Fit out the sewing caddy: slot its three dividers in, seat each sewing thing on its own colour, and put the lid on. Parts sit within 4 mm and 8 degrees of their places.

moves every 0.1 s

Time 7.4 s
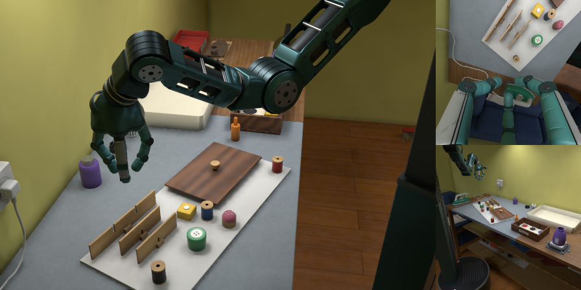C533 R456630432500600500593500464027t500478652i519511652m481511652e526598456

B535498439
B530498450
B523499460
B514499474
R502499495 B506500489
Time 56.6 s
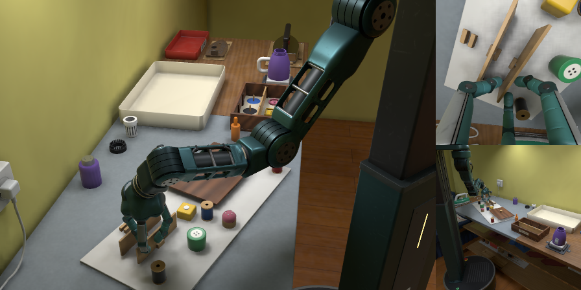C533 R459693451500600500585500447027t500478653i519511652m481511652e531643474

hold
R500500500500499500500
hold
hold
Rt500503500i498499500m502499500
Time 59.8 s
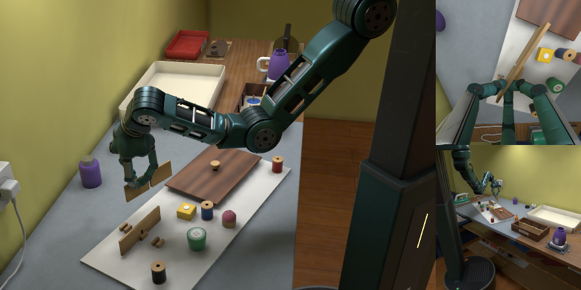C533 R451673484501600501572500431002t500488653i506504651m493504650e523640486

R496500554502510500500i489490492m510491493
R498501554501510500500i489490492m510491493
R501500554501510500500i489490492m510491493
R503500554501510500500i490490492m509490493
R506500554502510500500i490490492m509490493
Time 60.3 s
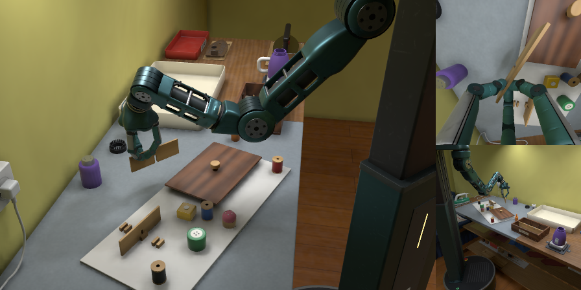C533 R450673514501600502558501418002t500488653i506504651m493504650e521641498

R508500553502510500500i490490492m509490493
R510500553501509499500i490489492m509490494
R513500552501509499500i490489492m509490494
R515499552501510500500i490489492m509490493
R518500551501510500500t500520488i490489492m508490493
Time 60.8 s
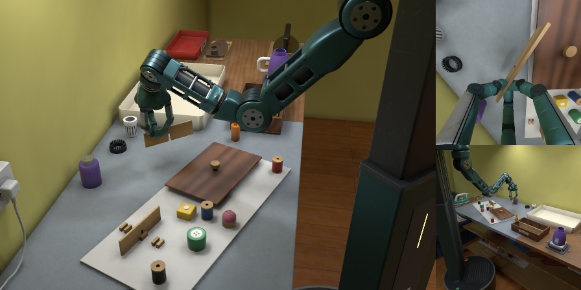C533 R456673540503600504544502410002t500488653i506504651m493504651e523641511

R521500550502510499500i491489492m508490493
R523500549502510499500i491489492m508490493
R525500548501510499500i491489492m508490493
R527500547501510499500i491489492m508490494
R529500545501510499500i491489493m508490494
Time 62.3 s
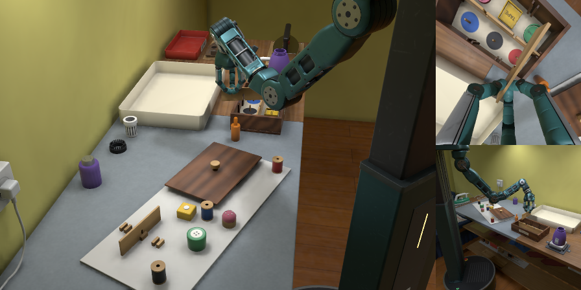C533 R514674609509600504486505401002t500488653i507504651m493504651e543643542

R541503522501509499500i493489493m506490494
R530508515501506499500i493489493m506490494
R518511508501504499500i493489494m506490495
R508507503i493489494m506490495
R502502501i493489494m506490495
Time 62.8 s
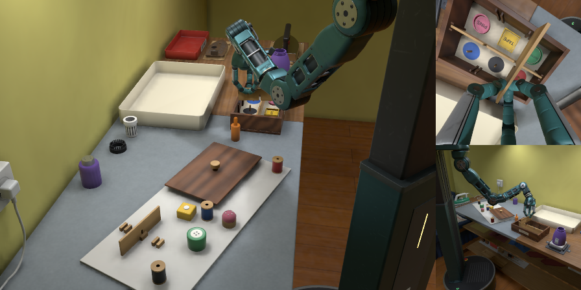C533 R525677615510599504477506403002t500488653i507504651m493504650e549645544

R500500500i493488494m506489495
Ri493488493m506489495
Ri493488493m505489495
R501499499499500499500i493488494m505489495
R502499499498500498500i494488494m505490495
R501501500i494488494m505490495
R500504500i494488494m505490495
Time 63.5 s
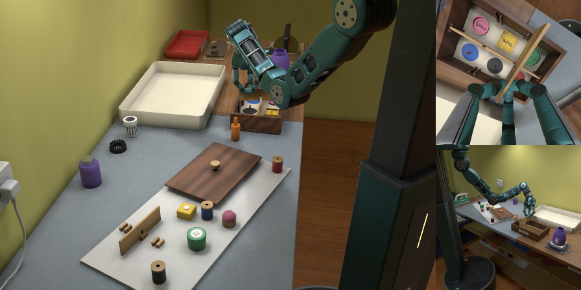C533 R526677615512599503478505403002t500488653i507504651m493504651e549644545

R500505500i494488494m505490495
R500505500i494488493m505490495
R498504500i494488493m505490495
R497503500500500501500i494488494m505490495
R500502500501500505500i494488494m505490495
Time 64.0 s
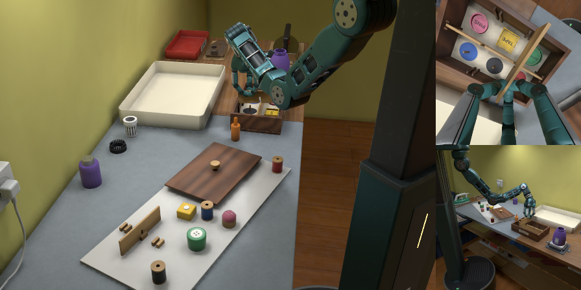C533 R525680615512599502478505403002t500488653i507504651m493504650e549645544

R503502499502500507500i494488494m505490495
R504502499502500506500i494488494m505490495
R503501500501500504500i494488494m505490495
R501503499i494488494m505490495
R500505500i494488494m505490495
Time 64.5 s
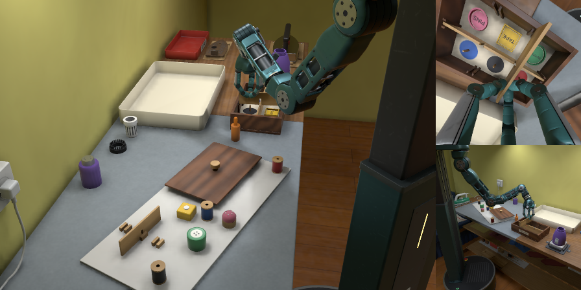C533 R526681615503600505477505403002t500488653i507504651m493504650e553647542

R500505500i494488494m505489495
R500504500i494488494m506489495
R500504500i494488494m506489495
R500505500i494488494m506489495
R500506500i494488494m506489495
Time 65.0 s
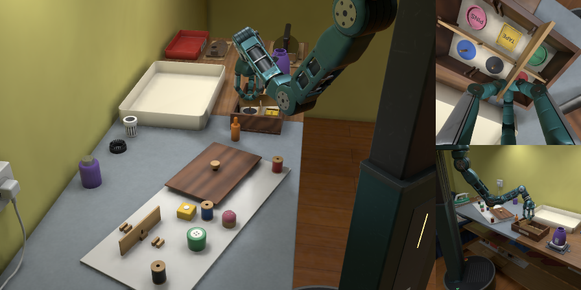C533 R526683615503600505477505403002t500488653i507504651m493504651e553648542

R501506500i494488494m506489494
R501506500i494489494m506489494
R500506500i494489494m506489494
R500506500i494489494m506489494
R500506500i494489494m506489494
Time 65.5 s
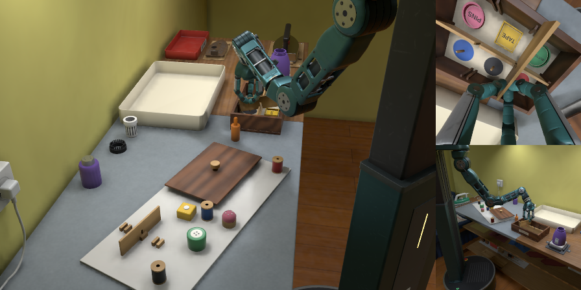C533 R526687615503600505477505403002t500488653i507504650m493504651e553648541

R501506500i494489495m506489495
R501506500i494489495m506489495
R500506500i494489495m506489495
R500506500i494489495m506489494
R500506500i494489495m506489494
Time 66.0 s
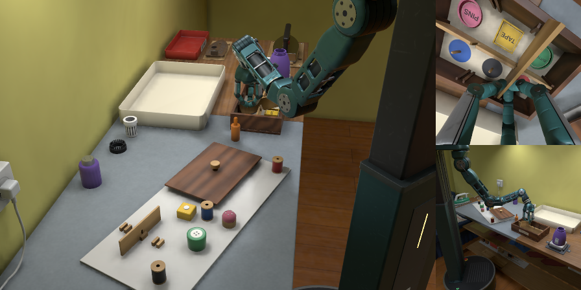C533 R526689615504600504477505403002t500488653i507504651m493504651e554649540

R500506500i494489495m506489494
R500507500i494489495m506489494
R500500500i494489495m506489494
Ri494489495m506489494
Ri494489494m506489494
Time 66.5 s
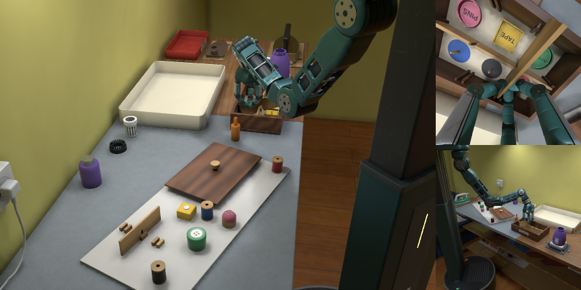C533 R526690615503600505477505403002t500488653i507504651m493504651e554649540

Ri494489494m506489494
Ri494489494m506489494
Ri494489494m506489494
R500497500i494489495m506489494
R500492500i494489495m506489494
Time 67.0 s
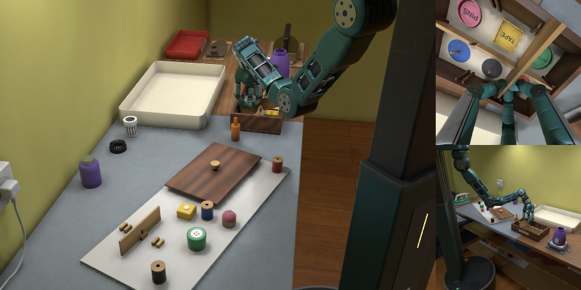C533 R526690615503600504477505403002t500488653i507504651m493504651e554649540

R500487500i494489495m506489494
R500486500i494489494m506489494
R500486500i494489494m506489494
R500486500i494489494m506489494
R500486500i494489494m506489494
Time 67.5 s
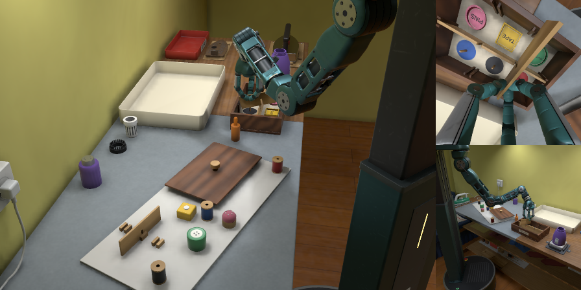C533 R526682615503600505477505403002t500488653i507504651m493504651e553648542

R500486500i494489494m506489494
R500488500500500502500i494489494m506488494
R501493500501500505500i494489494m506488494
R502498500502501508500i494489494m506488494
R502499500502501509500i494489494m506488494
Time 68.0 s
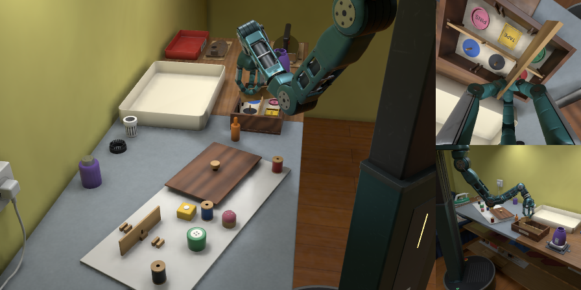C533 R527678615496600506476505403002t500488653i507504651m493504651e554648542

R501499499502500510500i494489494m506488494
R501499499503500510500i494489494m506488494
R501499500503500509500i494489494m506488494
R501499500502500509500i494489494m506488494
R501500500501500508500i494489494m506488494
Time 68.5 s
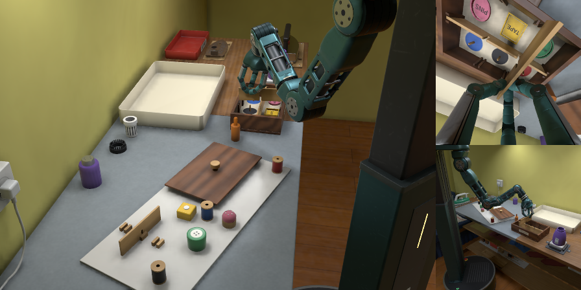C533 R527677615478597510475505403002t500488653i507504651m493504651e560651538

Ri494489494m506488494
Ri494489494m506488494
Ri494489494m506488494
Ri494489494m506488494
R500499500500500498500i494489494m506488494
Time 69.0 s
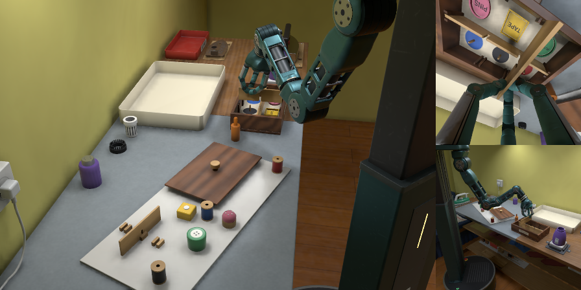C533 R527677615475596511475504403002t500488653i507504651m493504651e561652538

R499499500500500494500i494489494m506488494
R498501500499500493500i494489494m506488494
R498504500i494489494m506488494
R500505500i494489494m506488494
R501506499i494489494m506488494
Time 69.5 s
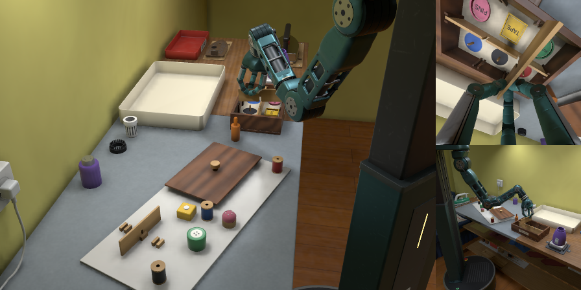C533 R526678615482598510475506403002t500488653i507504651m493504651e559651539

R500505500i494489494m506488494
R497503500i494489494m506488494
R497502500501500502500i494489494m506488494
R501503500502500506500i494489494m506488494
R504502500502500507500i494489494m506488494
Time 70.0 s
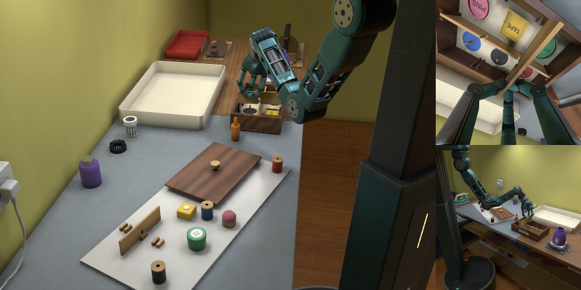C533 R526680615478597511475506403002t500488653i507504651m493504651e560652537

R504501499501500505500i494489494m506488494
R502502499i494489494m506488494
R500504500500500501500i494489494m506488494
R500505500i494489494m506488494
R501504500i494489494m506488494
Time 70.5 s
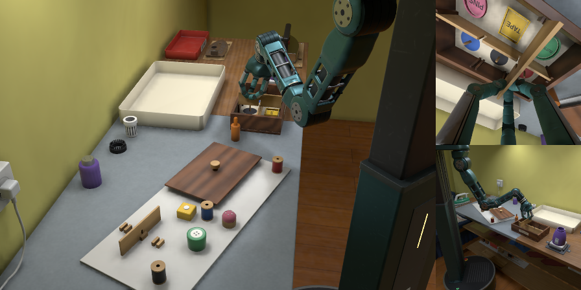C533 R527682615473596512475505403002t500488653i507504651m493504651e562653535

R501504500i494489494m506488494
R500505500i494489494m506488494
R500506500i494489494m506488494
R500506500i494489494m506488494
R500505500i494489494m506488494
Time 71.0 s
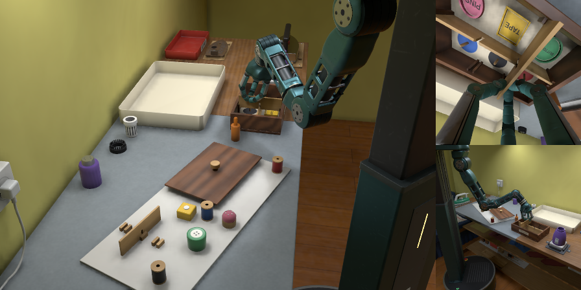C533 R527685615473596512475505403002t500488653i507504651m493504651e563654534

R500505500i494489494m506488494
R500505500i494489494m506488494
R500505500i494489495m506488494
R500506500i494489495m506488494
R500506500i494489494m506488494
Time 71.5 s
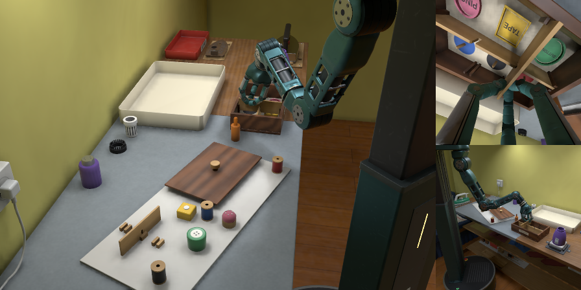C533 R527688615473596512475505403002t500488653i507504651m493504651e563654534

R500505500i494489494m506488494
R500505500i494489494m506488494
R500506500i494489494m506488494
R501506500i494489494m506488494
R501506500i494489494m506488494
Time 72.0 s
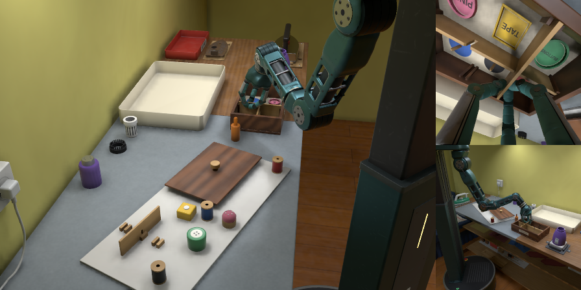C533 R527691615473596512475505403002t500488653i507504651m493504651e564655533

R500505500i494489494m506488494
R500504500i494489494m506488494
R500505500i494489495m506488494
R500500500i495489495m506488494
Ri495489495m506488494
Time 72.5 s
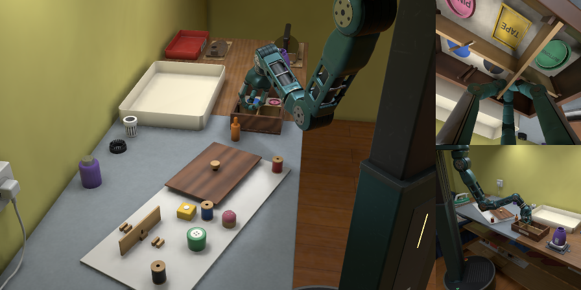C533 R527692615474596512475505403002t500488653i506504651m493504651e563655533

Ri494489494m506488494
R501500500i494489494m506488494
Ri494489494m506488494
Ri494489494m506488494
Ri494489494m506488494
R501502500i494489494m506488494
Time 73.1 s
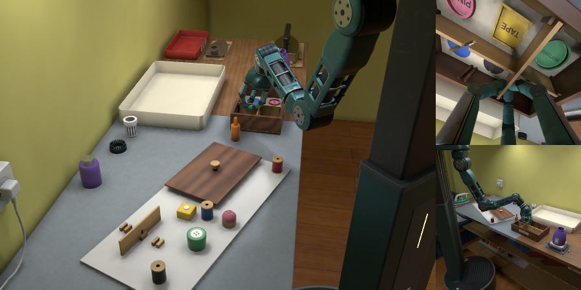C533 R527692615473596512475505403002t500488653i506504651m493504651e564655533

R501503500i494489494m506488494
R501504500i495489494m506488494
R501505500i495489494m506488494
Ri495489495m506488494
Ri495489495m506488494
Ri495489495m506488494
R501505500500500500500i495489495m506488494
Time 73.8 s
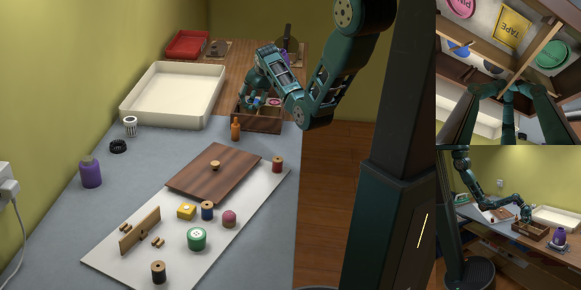C533 R527692615474596512475505403002t500488653i506504651m493504651e563655533

Ri495489495m506488494
R501504499i495489495m506488494
R502498499i495489495m506488494
R502491500i495489494m506488493
R501486500i495489494m506488494
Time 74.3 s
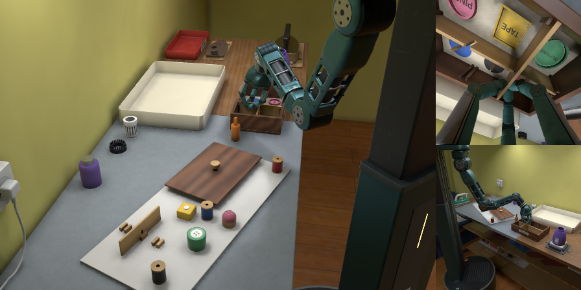C533 R527690615474596512475505403002t500488653i507504651m493504651e563655533

R501483500i494489494m506488494
R500482500i494489494m506488494
R500483500i494489494m506488494
R500484500i494489494m506488494
R500485500i494489494m506488494
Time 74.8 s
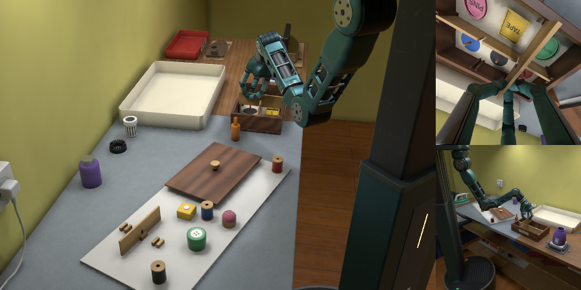C533 R527682615474596512474506403002t500488653i507504651m493504651e563653535

R499489500499500497500i494489494m506488494
R499495500498500495500i494489494m506488494
R498497501498500494500i494489494m506488494
R498498500498500495500i494489494m506488494
R499498500499500497500i494489494m506488494
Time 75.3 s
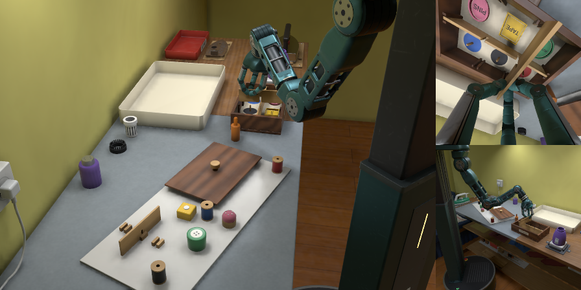C533 R527678615481598510475505403002t500488653i507504651m493504651e559651539

Ri494489494m506488494
Ri494489494m506488494
Ri494489494m506488494
Ri494489494m506488494
R499499500499499497500i494489494m506488494
R499497500499498496500i494489494m505488494
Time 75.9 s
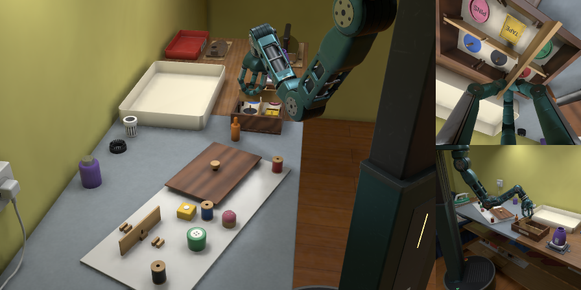C533 R527678615484598509475505403002t500488653i507504651m493504651e559651539

R499499500499499497500i494489494m505488494
R500503500500500499500i494489494m506488494
R500505500i494489494m506488494
R500506500i494489494m505488494
R498504501i494489494m505488494
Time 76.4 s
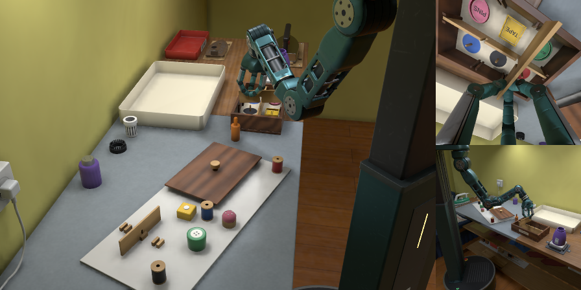C533 R527679615486599509477505403002t500488653i507504651m493504651e558650539

R497503501500500501500i494489494m505488494
R500503500501500504500i494489494m505488494
R503503499502500507500i494489494m505488494
R504502499502500506500i494489494m505488494
R503501499501500504500i494489494m505488494
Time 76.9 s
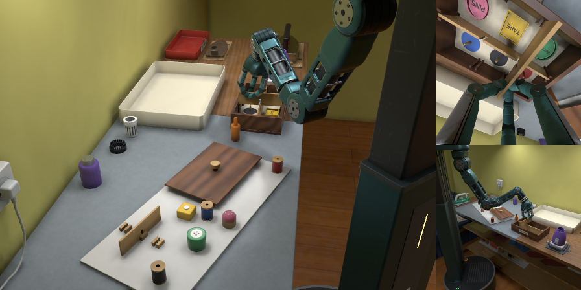C533 R526681615479597510476505403002t500488653i507504651m493504651e561652537

R501503500i494489494m505488494
R500505500i494489494m506488494
R500505500i494489494m505488494
R500503500i494489494m505488494
R500504500i494489494m505488494
